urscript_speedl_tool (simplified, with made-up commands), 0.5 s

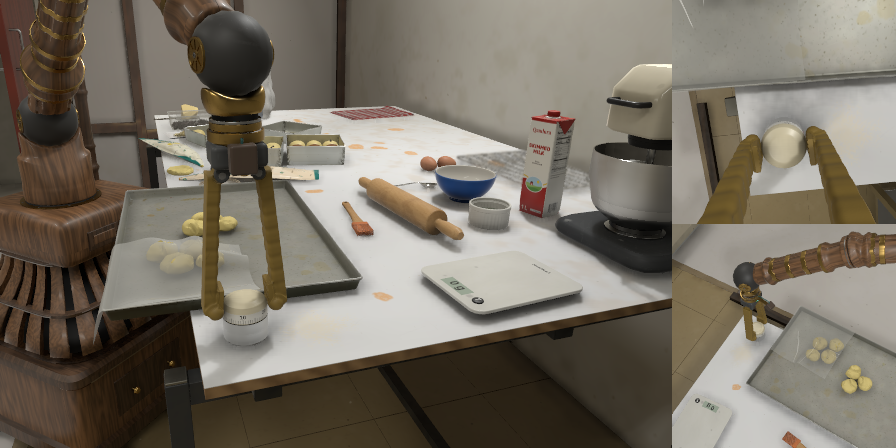R -121 358 658, 0 100 0, 93 0 36, 60. Camera 418, 0 35 94, 100 -1 0

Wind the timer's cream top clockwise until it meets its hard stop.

speedl(in_tool([0.000, -0.001, -0.002, 0.01, -0.01, 1.68]), a=5)
rq_move(170)
